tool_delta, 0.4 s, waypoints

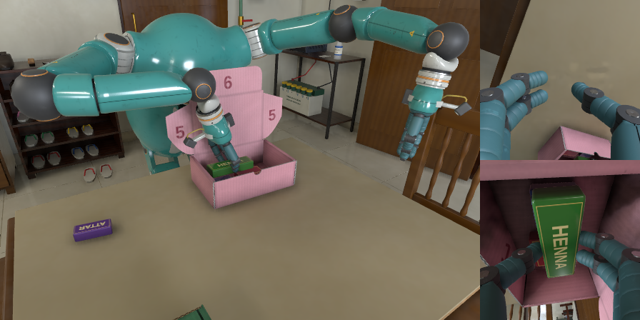R -27 388 735, 26 93 26, -50 -11 86, 34, tips 0 -26 145, 12 26 146, -12 25 146. L 373 314 647, -16 98 -10, -53 -17 -83, 25, tips 0 21 145, 12 -21 147, -12 -21 147. Base. Camera 475, 0 46 89, 100 0 0

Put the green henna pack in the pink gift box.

R508497523500500500485t500513496i500489497m500491498 L500500500500500500501t500500500i500500500m500500500
